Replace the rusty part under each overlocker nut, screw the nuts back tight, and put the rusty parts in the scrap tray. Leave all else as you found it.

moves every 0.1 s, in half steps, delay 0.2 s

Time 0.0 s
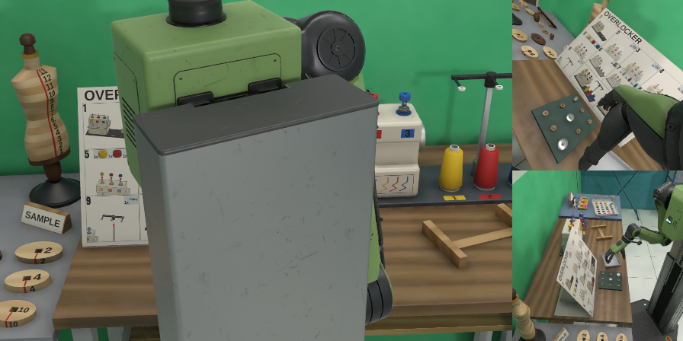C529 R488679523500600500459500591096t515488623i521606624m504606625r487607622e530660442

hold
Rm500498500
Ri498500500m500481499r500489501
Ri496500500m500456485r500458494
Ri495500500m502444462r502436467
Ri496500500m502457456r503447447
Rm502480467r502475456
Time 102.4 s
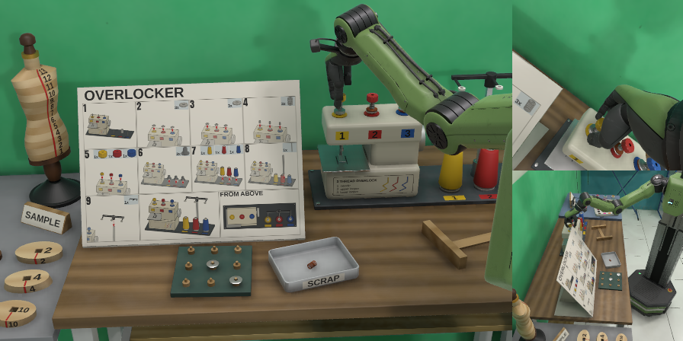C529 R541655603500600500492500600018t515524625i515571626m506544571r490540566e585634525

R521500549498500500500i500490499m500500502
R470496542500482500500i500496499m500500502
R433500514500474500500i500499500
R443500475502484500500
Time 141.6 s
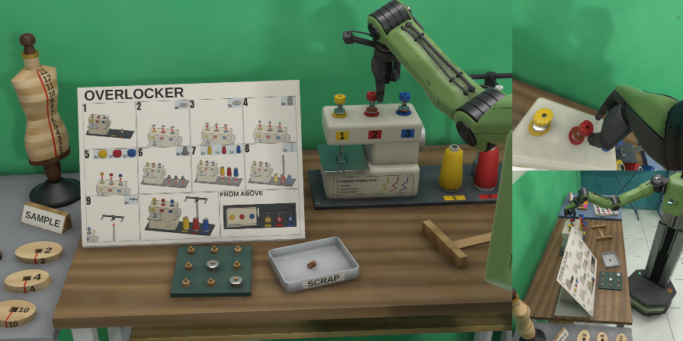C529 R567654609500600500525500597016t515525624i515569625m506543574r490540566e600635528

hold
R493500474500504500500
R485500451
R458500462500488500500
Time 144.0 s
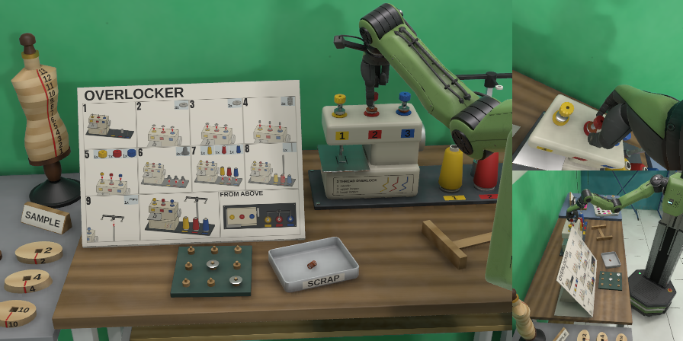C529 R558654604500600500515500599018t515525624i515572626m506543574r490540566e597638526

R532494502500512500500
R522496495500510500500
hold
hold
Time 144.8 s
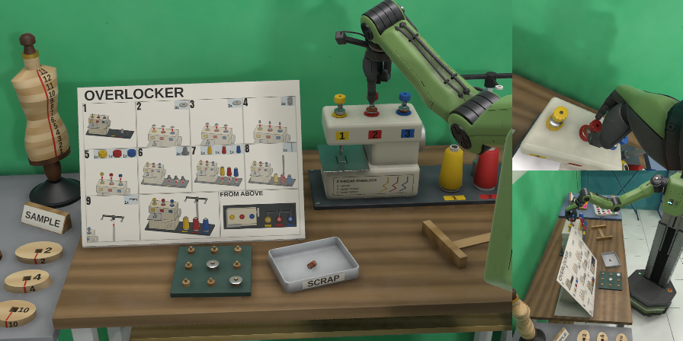C529 R562653606500600500519500598016t515525625i515569625m506543574r490540566e597636527

Rt500504500i500497500
Rt500505500i500496500
Rt500505500i500496500
Rt499505500i500496500
Rt499500500i500496500
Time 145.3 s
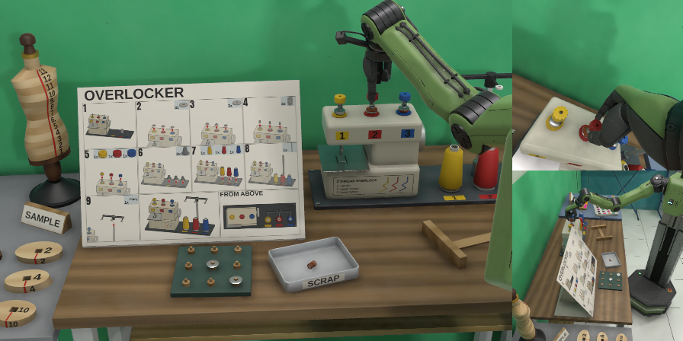C529 R562653606500600500519500598012t516528625i515567625m506543574r490540566e597636527

Rt500503499i500498499
Rt501507498i501494498m500500499r500500498
Rt501512496i501491497m500500497r500500497
Ri501490497
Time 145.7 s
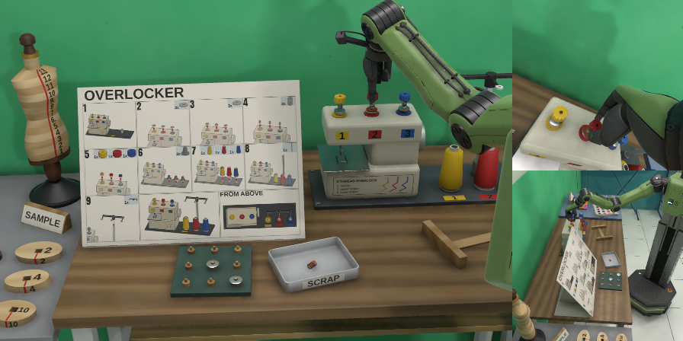C529 R562653606500600500519500598011t515529625i515565625m506543574r490540566e597636527

R500496500t501512497m500500497r500500497
R500492500t501511497m500500497r500500497
R500492500m500500497
R500494500m500500497r500500497
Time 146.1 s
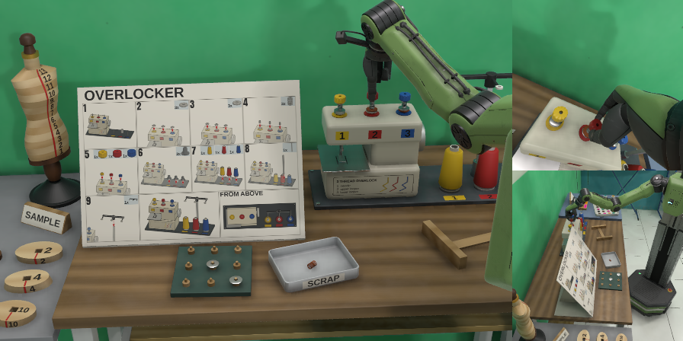C529 R562653606500600500519500598009t515530624i515565625m506544571r490540562e597636527

hold
Rm500500497r500501497
hold
hold
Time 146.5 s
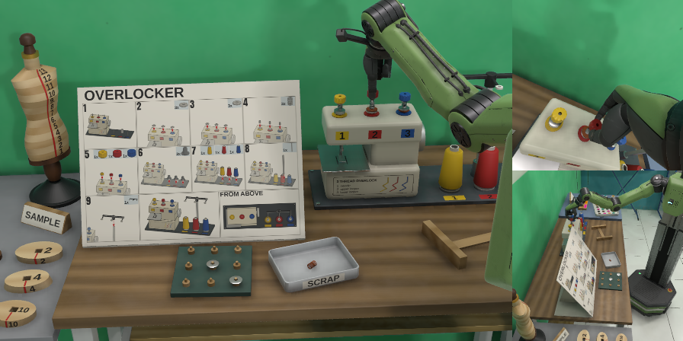C529 R562652606500600500519500598009t515530624i515565625m506544567r490540559e597635528

R500492500m500500497r500501498
R500484500
R506482504
R514488509500502500500m500501499r500501499
R525498519500506500500
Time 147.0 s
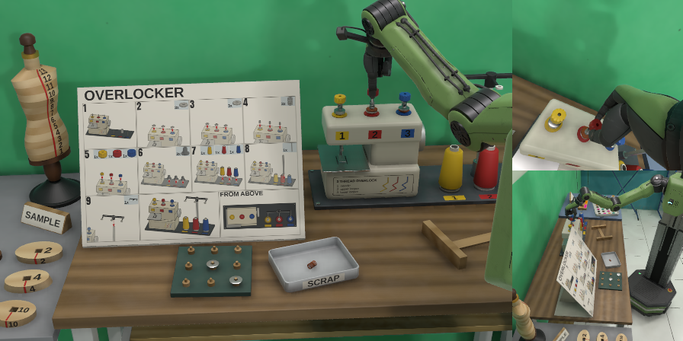C529 R562651606500600500519500598009t515530624i515565625m507544564r490542556e597634528

R535508526500510500500
R538520528500512500500
R536528528500512500500
R527536522500508500500
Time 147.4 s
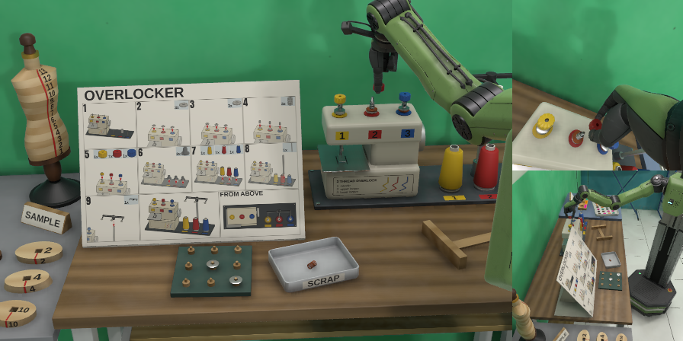C529 R566650610500600500523500597009t515530624i515565625m507545563r490543555e598632529

R517538513502506500500
R510536505
R504530502
R500524500
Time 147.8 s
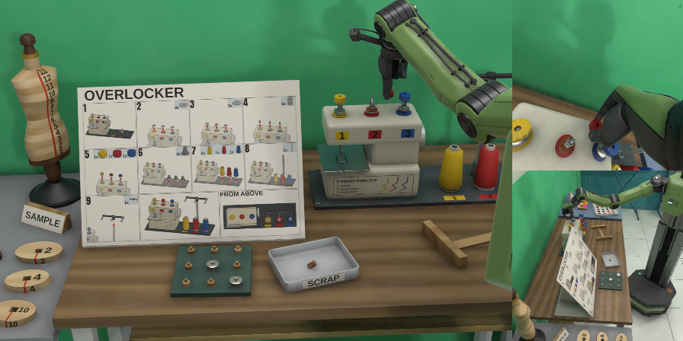C529 R572657615500600500529500596009t515530624i515565625m507545563r490543555e601632530

R500516498500500500500
hold
hold
hold
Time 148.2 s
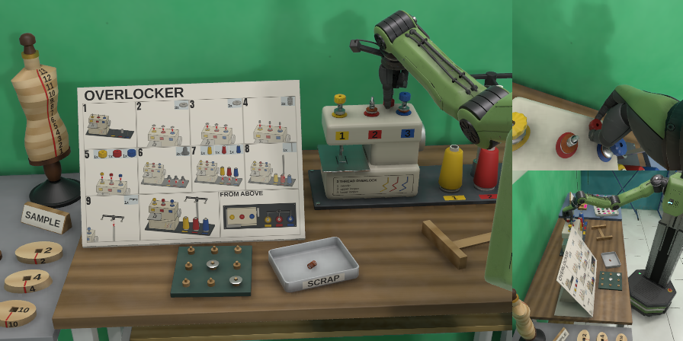C529 R573662615500600500529500596009t515530624i515565625m507545563r490543555e601634529

Rt501505499i501495499
R500500500t501500500i500499500
Rt500498500i500502500
Rt500497500i500503500
Rt499497500i500504500
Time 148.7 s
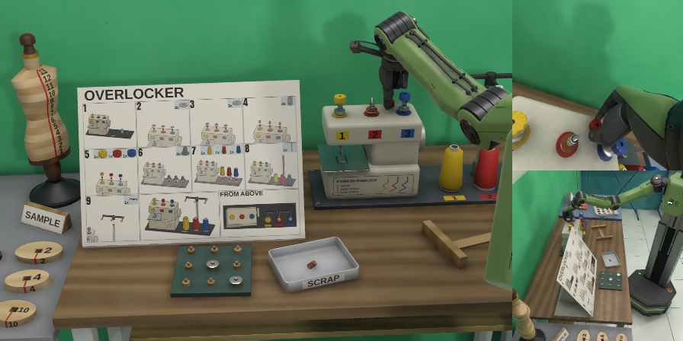C529 R573662615500600500530500596010t516530624i515565625m507545563r490543555e601634529

Rt500497500
Rt500496500m500499505r500498504
Rm500499506r500497506
Ri500501500m500500507r500498508
